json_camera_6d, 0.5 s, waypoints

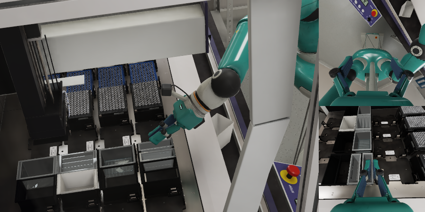R -9 79 1372, -73 58 36, -12 -63 77, 5. L 449 -234 1315, 8 76 64, -79 -35 51, 96. Camera 1014, -8 -76 -64
{"right": {"position": [-0.009, 0.079, 1.372], "rotation": [-0.669, -0.518, -0.533, -0.125, -0.629, 0.767], "gripper": 0.005}, "left": {"position": [0.449, -0.234, 1.315], "rotation": [-0.614, 0.546, -0.570, -0.785, -0.349, 0.511], "gripper": 0.096}}

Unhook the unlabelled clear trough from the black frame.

{"right": {"position": [-0.009, 0.077, 1.371], "rotation": [-0.669, -0.518, -0.533, -0.125, -0.628, 0.768], "gripper": 0.000}, "left": {"position": [0.449, -0.234, 1.315], "rotation": [-0.614, 0.545, -0.571, -0.785, -0.349, 0.511], "gripper": 0.096}}
